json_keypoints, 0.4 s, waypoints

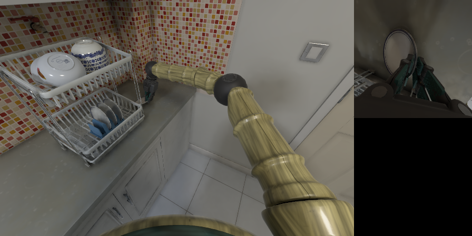R 969 177 925, 13 23 -96, -49 -83 -27, 10. Base. Camera 134 -2 1494, 74 -1 -67, -2 -100 0
{"arm": {"points": [953.3, 149.5, 1040.6, 976.5, 189.8, 929.0, 961.9, 164.6, 921.0]}, "base": [0.0, 0.0, 0.000]}

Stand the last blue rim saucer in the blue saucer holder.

{"arm": {"points": [964.1, 152.9, 1110.6, 985.3, 187.4, 997.2, 975.5, 170.5, 992.0]}, "base": [0.0, 0.0, -0.001]}
